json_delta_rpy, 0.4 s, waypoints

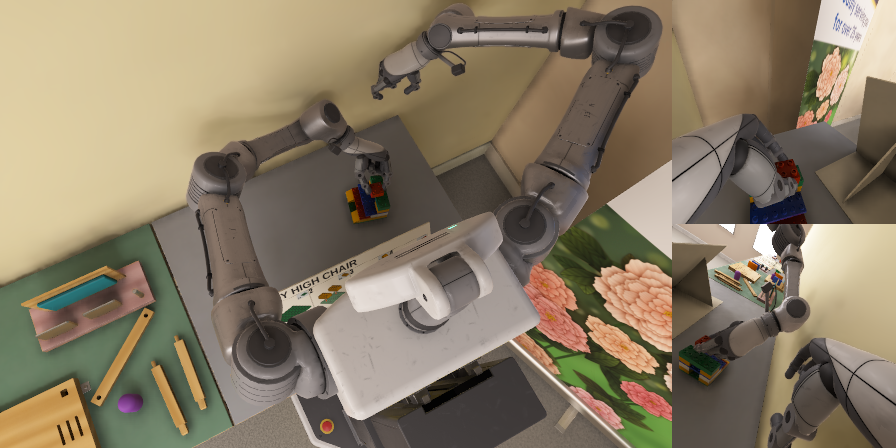R 573 -298 254, -3 2 -100, 24 97 2, 35, tips 14 15 125, 16 86 127, 7 47 80, -11 43 71. L 410 -175 138, -63 13 -77, 19 98 0, 13, tips 15 -31 134, 16 -72 135, 7 -48 68, -11 -47 60. Base. Camera 16 186 1335, 28 -18 -94, -45 -89 4

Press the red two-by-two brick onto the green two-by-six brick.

{"right": {"position": {"x": 0.0, "y": 0.6, "z": 0.2}, "thumb": {"thumb_x": -0.1, "thumb_y": -0.1, "thumb_z": 0.0}, "index": {"index_x": -0.7, "index_y": -0.5, "index_z": 0.5}, "middle": {"middle_x": -0.7, "middle_y": 0.0, "middle_z": 0.1}, "ring": {"ring_x": 0.0, "ring_y": 0.0, "ring_z": 0.1}}, "left": {"position": {"x": 6.6, "y": -19.5, "z": -13.0}, "rotation": {"roll": -0.4, "pitch": -0.5, "yaw": -0.7}, "grip": 0.00, "thumb": {"thumb_x": 3.0, "thumb_y": -39.0, "thumb_z": -17.0}, "index": {"index_x": 8.1, "index_y": 40.0, "index_z": -19.0}, "middle": {"middle_x": 0.0, "middle_y": 0.2, "middle_z": 0.3}, "ring": {"ring_x": 0.0, "ring_y": 0.7, "ring_z": 0.1}}, "base": {"forward": 0.1, "left": 0.1, "turn_left": 0.0}}
